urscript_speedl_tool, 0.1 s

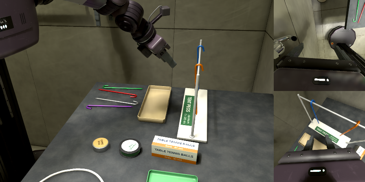R 94 308 758, 57 76 31, 42 5 -91, 39. L -164 277 1222, 0 100 0, -40 0 -92, 110. Camera 508, -1 48 88, 100 3 0

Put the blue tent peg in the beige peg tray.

speedl(in_tool([0.071, -0.055, 0.108, 0.00, 0.75, -0.25]), a=5) # right
rq_move(164) # right
speedl(in_tool([0.000, 0.000, 0.000, 0.00, 0.00, 0.00]), a=5) # left
rq_move(0) # left
